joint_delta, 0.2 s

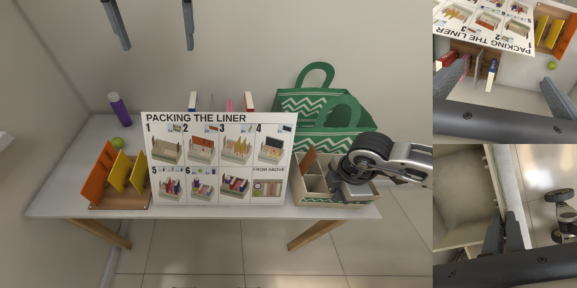R joints 45 70 -73 117 -121 82 142, 335 -341 90, -1 -17 -98, -100 5 0, 6. L joints 122 24 -103 78 -62 97 -128, 478 109 443, 0 0 -100, 0 100 0, 110. Torso joints 459. Base. Head 0 50. Camera 117 0 577, 64 0 -77, 0 -100 0

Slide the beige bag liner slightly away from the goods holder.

R500500500500500500500494 B500500500
